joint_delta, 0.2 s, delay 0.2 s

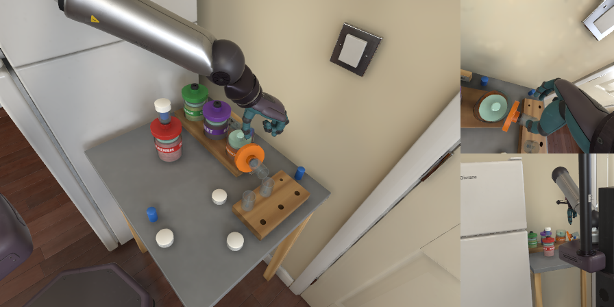R joints -2 47 -45 85 53 28 -27, 617 -291 196, 0 -1 -100, 81 -59 1, 54, tips 15 12 124, 24 81 126, 6 81 125, -10 41 66, -21 39 60. Torso joints 702. Camera 171 -468 630, 58 34 -74, 57 -82 7

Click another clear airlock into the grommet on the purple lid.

R610560580512586413423501t499500500i500500500m500499500r500500500l500500500
